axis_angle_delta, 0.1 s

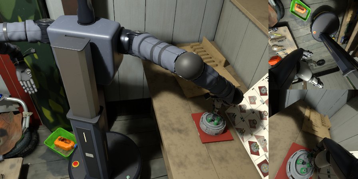R 63 -622 917, 0 0 -100, 99 17 0, 5, tips 17 32 124, 16 60 125, 6 45 63, -10 43 56, -22 41 51. L 11 376 912, -63 -77 -9, -1 -11 99, 96, tips 15 12 123, 21 -106 124, 4 -106 125, -13 -107 122, -28 -104 102. Base. Camera -802 -437 1798, 70 19 -69, 25 -97 -1

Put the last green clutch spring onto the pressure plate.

right position: 0.1 0.0 -0.2; rotation: -0.01 -0.46 0.89 0.2; gripper: 0.0; thumb: 0.1 1.1 -0.3; index: 0.1 -1.0 -0.3; middle: 0.0 0.0 0.0; ring: 0.0 0.0 0.0; little: 0.0 0.0 0.0
base: 0.0 0.0 0.0
